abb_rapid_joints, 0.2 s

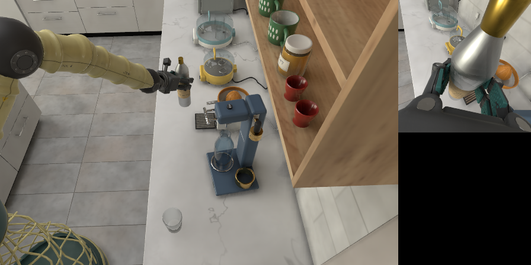R joints 136 1 7 96 2 14 -8, 976 -150 267, 80 10 -60, 13 -99 0, 55. Torso joints 746. Camera 385 -812 1082, 43 42 -80, 68 -73 -1
MoveAbsJ [135.6,1.3,6.6,96.2,2.1,13.6,-8.5], vmax, fine, tool0;
g_MoveTo 55.3;
Set_torso [746.0];

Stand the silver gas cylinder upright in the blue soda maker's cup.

MoveAbsJ [138.9,5.1,5.9,102.6,0.0,16.3,-9.5], vmax, fine, tool0;
g_MoveTo 45.5;
